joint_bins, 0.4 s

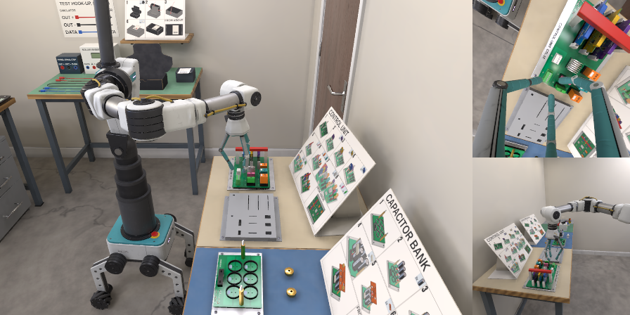R joints 107 51 -103 101 -86 84 -132, 535 -197 86, 6 -2 -100, 100 4 6, 41, tips 0 -29 200, 22 13 200, -22 13 200. Torso joints 290. Base. Camera 651 -1330 799, -10 86 -51, 99 10 -2

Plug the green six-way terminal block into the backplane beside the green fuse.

153 117 136 114 156 155 126 118 128 118 128 138 134 128 118 134 128 125 128 128 128
